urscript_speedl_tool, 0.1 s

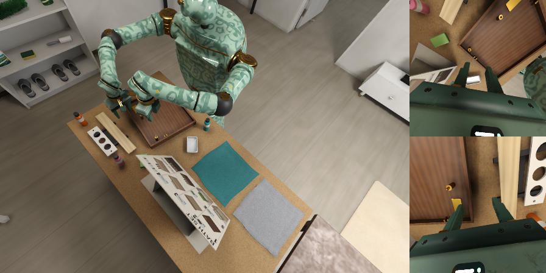R -333 853 565, 0 100 1, -70 1 -72, 64. L -161 730 476, 2 100 6, 36 -6 93, 36. Base. Camera 1745, 9 88 46, 100 -10 0

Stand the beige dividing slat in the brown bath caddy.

speedl(in_tool([0.003, -0.001, 0.080, 0.00, 0.00, 0.00]), a=5) # right
rq_move(108) # right
speedl(in_tool([-0.003, -0.007, 0.082, 0.00, 0.00, 0.00]), a=5) # left
rq_move(172) # left
set_base([0.000, 0.000, 0.00])
